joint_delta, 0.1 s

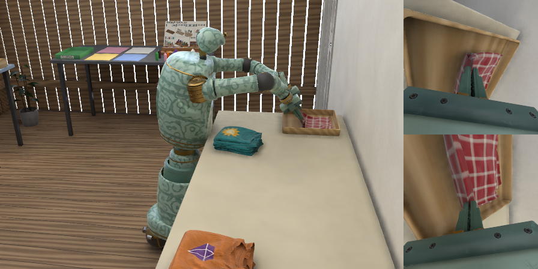R joints 114 10 -116 88 -139 74 -14, 641 -25 71, 60 -2 -80, 80 -8 60, 2. L joints 95 34 -90 95 74 -75 -7, 659 128 69, 58 -13 -81, 80 -9 59, 3. Torso joints 222. Base. Camera 194 -2191 919, -4 92 -40, 100 3 -3

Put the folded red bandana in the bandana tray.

R495501498511493502512498 L493508497515494500509503 B500500500
